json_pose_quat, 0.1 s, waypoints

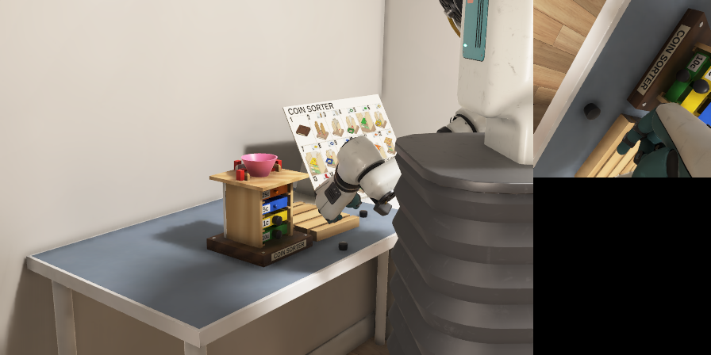R 150 -546 86, -39 -82 -43, 80 -6 -60, 18, tips 15 24 124, 15 69 126, 6 44 74, -10 40 66, -22 39 59. Base. Camera 349 850 516, -1 -97 -24, -100 2 -1
{"arm": {"position": [0.150, -0.546, 0.086], "rotation": [0.106, 0.506, 0.676, -0.525], "gripper": 0.018, "thumb": [0.015, 0.024, 0.124], "index": [0.015, 0.069, 0.126], "middle": [0.006, 0.044, 0.074], "ring": [-0.010, 0.040, 0.066], "little": [-0.022, 0.039, 0.059]}, "base": [0.000, 0.000, 0.000]}

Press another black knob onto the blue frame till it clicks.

{"arm": {"position": [0.148, -0.544, 0.083], "rotation": [0.100, 0.548, 0.659, -0.505], "thumb": [0.014, 0.023, 0.124], "middle": [0.006, 0.044, 0.073], "little": [-0.021, 0.039, 0.059]}}
